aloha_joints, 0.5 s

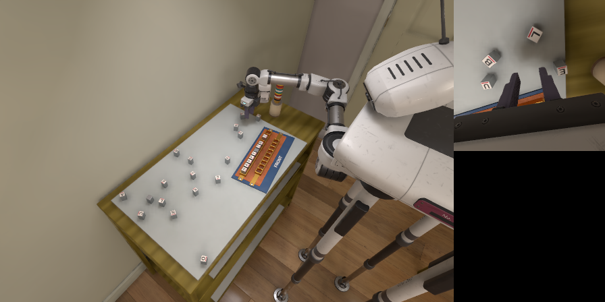R joints 70 100 -88 99 100 -91 28, 724 -176 86, 0 0 -100, 3 -100 0, 33. Torso joints 688. Base. Camera 191 680 967, 40 -51 -76, -78 -63 1
[1.226, 1.745, -1.533, 1.731, 1.752, -1.581, 0.480, 0.30, 0.688, 0.000, 0.000, 0.000]

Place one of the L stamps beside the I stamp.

[1.115, 1.752, -1.598, 1.522, 1.750, -1.546, 1.020, 0.30, 0.687, 0.000, 0.000, 0.000]
